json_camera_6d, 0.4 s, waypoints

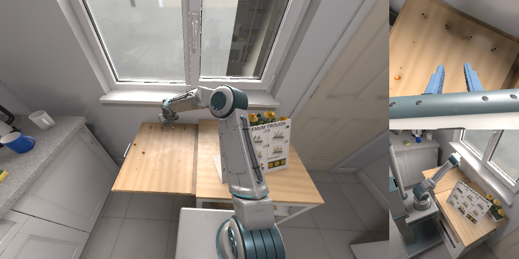R -172 -39 906, -21 35 91, 88 -35 33, 34. Base. Head 3 46. Camera 768, 0 -70 -72
{"arm": {"position": [-0.172, -0.039, 0.906], "rotation": [-0.431, -0.871, 0.236, 0.879, -0.345, 0.330], "gripper": 0.034}, "base": [0.000, 0.000, 0.000], "head": [0.049, 0.798]}

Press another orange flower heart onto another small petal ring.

{"arm": {"position": [-0.318, -0.003, 0.916], "rotation": [-0.544, -0.835, 0.090, 0.774, -0.457, 0.438], "gripper": 0.034}, "base": [0.000, 0.000, 0.000], "head": [0.050, 0.798]}
